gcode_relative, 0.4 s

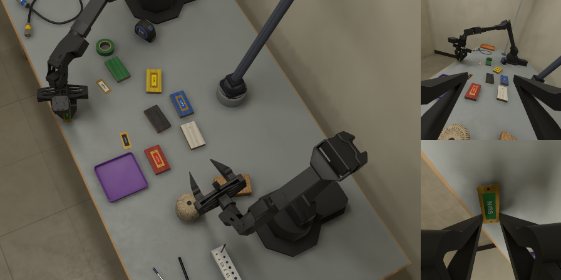R 526 -132 23, 10 31 -95, -94 34 1, 23. L 277 282 209, 6 -98 -16, -98 -9 16, 66. Camera 692 787 1603, -30 -36 -88, -88 46 11

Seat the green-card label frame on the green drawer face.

T1 G91 G1 X-55.3 Y-20.8 Z28.7 A0.3 B-0.8 C7.4 S21.4
